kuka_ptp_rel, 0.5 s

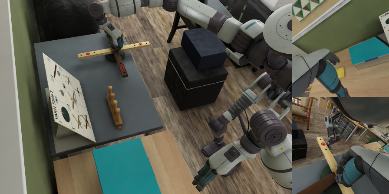R joints 145 76 -122 59 128 -107 -126, 572 -747 80, -2 -2 -100, -35 94 -1, 22, tips 22 37 153, 33 78 154, 9 81 154. L joints 110 41 -37 105 58 -110 41, 765 235 345, 0 0 -100, -100 0 0, 119, tips 22 14 152, 30 -130 154, 6 -130 154. Torso joints 330. Base. Camera 1218 365 1210, -40 -47 -78, -82 57 8

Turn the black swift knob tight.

R: PTP_REL {A1 0.88, A2 15.95, A3 8.85, A4 17.85, A5 -7.06, A6 29.97, A7 54.12}
R: GRIP(6.4)
R: SET_thumb({thumb_x 0.5, thumb_y 7.0, thumb_z -2.8})
R: SET_index({index_x -0.2, index_y -3.3, index_z -1.3})
R: SET_middle({middle_x -0.8, middle_y -2.8, middle_z -1.8})
L: PTP_REL {A1 -0.04, A2 -0.05, A3 -0.07, A4 -0.23, A5 -0.07, A6 0.13, A7 -0.13}
